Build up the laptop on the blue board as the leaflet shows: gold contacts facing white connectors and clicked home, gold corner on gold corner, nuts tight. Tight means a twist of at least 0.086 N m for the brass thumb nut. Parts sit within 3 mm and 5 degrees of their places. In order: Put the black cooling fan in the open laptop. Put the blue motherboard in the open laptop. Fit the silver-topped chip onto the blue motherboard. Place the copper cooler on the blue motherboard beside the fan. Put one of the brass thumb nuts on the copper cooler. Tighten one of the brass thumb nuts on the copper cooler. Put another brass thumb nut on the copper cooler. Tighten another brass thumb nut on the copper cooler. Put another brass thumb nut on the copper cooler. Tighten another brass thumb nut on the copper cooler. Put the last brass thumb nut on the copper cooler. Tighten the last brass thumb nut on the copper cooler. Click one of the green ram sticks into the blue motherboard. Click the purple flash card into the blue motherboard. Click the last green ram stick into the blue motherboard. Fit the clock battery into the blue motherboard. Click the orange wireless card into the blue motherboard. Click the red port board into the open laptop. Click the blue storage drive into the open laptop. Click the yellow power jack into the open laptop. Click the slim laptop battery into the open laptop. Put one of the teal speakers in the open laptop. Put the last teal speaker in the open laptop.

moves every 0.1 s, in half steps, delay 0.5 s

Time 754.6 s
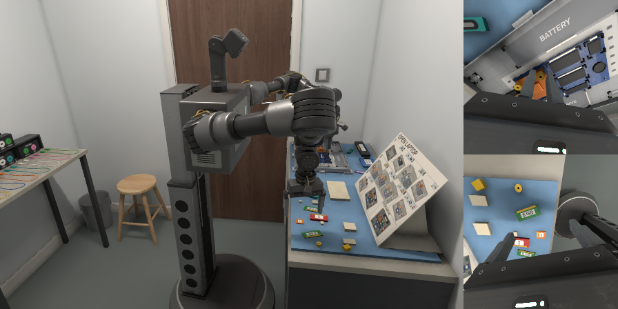C524 R559657464500600500400500490110e548552415 L629667627499600501434500425022e581576657

L498500500500426500500
L500500500500468500500
L500500500
hold
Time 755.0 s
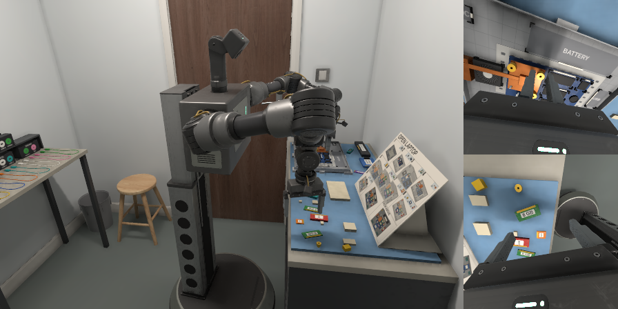C524 R559657464500600500400500490110e548552415 L629667627499600500500500400022e581578657

hold
L500500500500546500489
L500500500500592500500e502488500
L500500500500618500500
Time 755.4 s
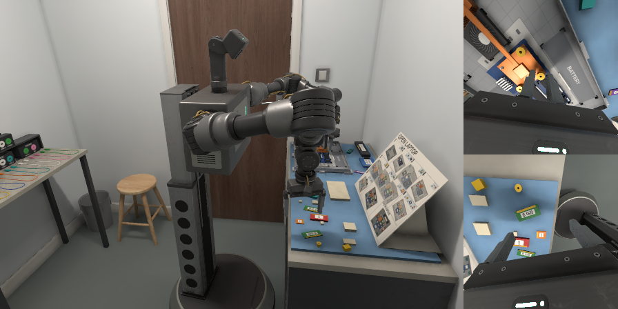C524 R559657464500600500400500490110e548552415 L629667627499600500552500415022e581579657

L500498498500618500500
L500498500500620500500e500488500
L500498498500622500500
L500498498500620500495
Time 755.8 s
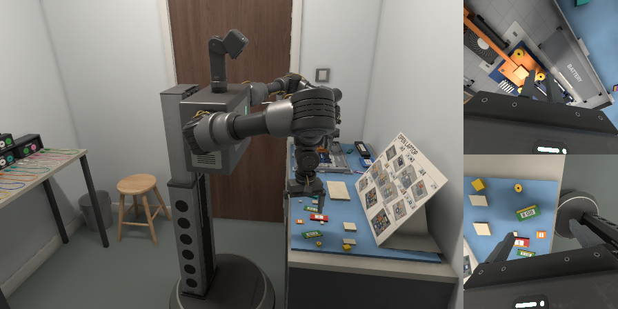C524 R559657464500600500400500490110e548552415 L629667627499600500525500403016e581578657

L500498498500620500500e503488495
L500498498500620500500
L500498498500620500500
L500498498500620500500e500484498
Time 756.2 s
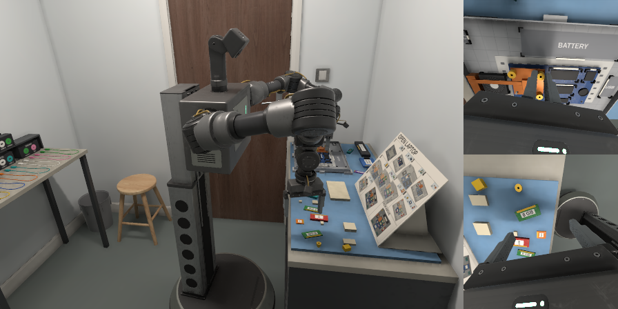C524 R559657464500600500400500490110e548551415 L629667627499600500456500410015e581577657

L500498498500616500500
L500498498500590500500
L500498498500560500500
L500498498500544500500
